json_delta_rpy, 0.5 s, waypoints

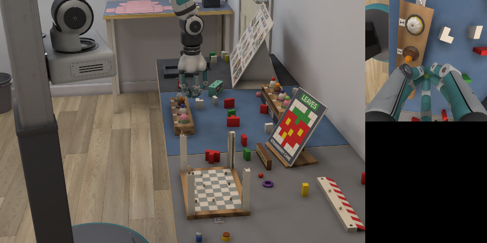R 455 3 94, 0 1 -100, 56 -83 0, 12, tips 0 -13 147, 14 -4 147, 8 12 147, -8 11 147, -13 -4 147. Base. Camera -121 -1567 756, 29 86 -42, 94 -33 -3

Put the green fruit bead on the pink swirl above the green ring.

{"arm": {"position": {"x": -62.0, "y": -91.3, "z": 19.3}, "rotation": {"roll": -0.4, "pitch": 0.3, "yaw": 0.0}, "grip": 0.00, "thumb": {"thumb_x": 0.0, "thumb_y": 3.0, "thumb_z": -1.4}, "index": {"index_x": -3.9, "index_y": 1.0, "index_z": -2.2}, "middle": {"middle_x": -2.2, "middle_y": -3.3, "middle_z": -1.4}, "ring": {"ring_x": 2.0, "ring_y": -2.4, "ring_z": -1.3}, "little": {"little_x": 3.8, "little_y": 0.8, "little_z": -2.3}}, "base": {"forward": 0.0, "left": -0.1, "turn_left": 0.0}}
